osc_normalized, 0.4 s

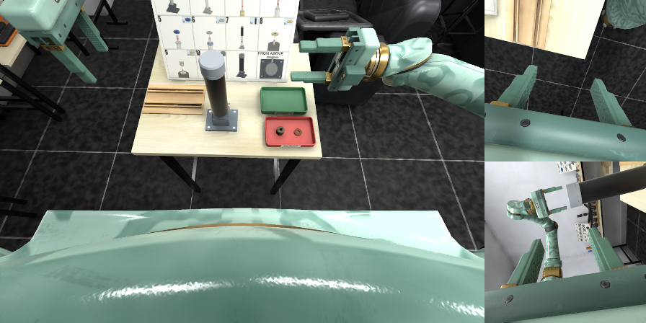R 461 -118 1027, 1 100 -1, -1 -1 -100, 60. L 451 288 1042, 0 1 -100, -100 2 0, 72. Base. Head 0 69. Camera 132 0 1321, 36 0 -93, 0 -100 0

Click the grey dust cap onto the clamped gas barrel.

done
